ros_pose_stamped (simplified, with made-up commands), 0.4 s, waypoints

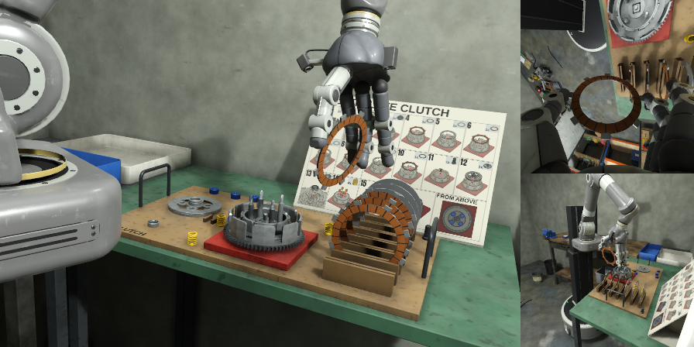R 508 -106 227, -29 -20 -94, 94 15 -32, 129, tips 0 -78 176, 30 105 171, 0 74 178, -30 110 169. Camera -69 -545 360, 66 71 -25, 74 -66 7
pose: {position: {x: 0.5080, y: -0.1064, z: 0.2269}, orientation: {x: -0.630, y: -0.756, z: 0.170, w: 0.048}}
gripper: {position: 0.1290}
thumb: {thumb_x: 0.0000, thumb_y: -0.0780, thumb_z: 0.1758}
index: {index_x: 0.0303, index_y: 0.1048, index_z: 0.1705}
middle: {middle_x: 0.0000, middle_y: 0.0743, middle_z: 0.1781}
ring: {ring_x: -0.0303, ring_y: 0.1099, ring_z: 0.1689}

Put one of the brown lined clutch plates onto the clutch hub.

pose: {position: {x: 0.5034, y: -0.0729, z: 0.2271}, orientation: {x: -0.319, y: -0.923, z: 0.217, w: 0.006}}
gripper: {position: 0.1143}
thumb: {thumb_x: 0.0000, thumb_y: -0.0739, thumb_z: 0.1766}
index: {index_x: 0.0303, index_y: 0.1049, index_z: 0.1705}
middle: {middle_x: 0.0000, middle_y: 0.0680, middle_z: 0.1791}
ring: {ring_x: -0.0303, ring_y: 0.1147, ring_z: 0.1653}
